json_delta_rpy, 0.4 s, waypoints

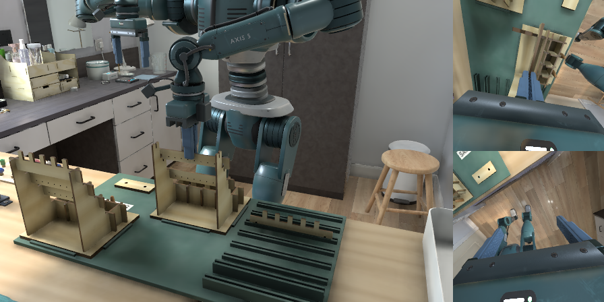R 298 -199 312, 1 0 -100, 0 -100 0, 110. L 479 196 175, 0 0 -100, -96 -27 0, 3. Base. Camera 1035 726 487, -73 -57 -38, -61 79 -1

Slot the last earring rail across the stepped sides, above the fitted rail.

{"right": {"position": {"x": 0.5, "y": 0.0, "z": 0.0}}, "left": {"position": {"x": -0.2, "y": 0.3, "z": -16.7}, "rotation": {"roll": 0.0, "pitch": 0.1, "yaw": 0.0}, "grip": 0.00}, "base": {"forward": -0.1, "left": -0.1, "turn_left": 0.0}}
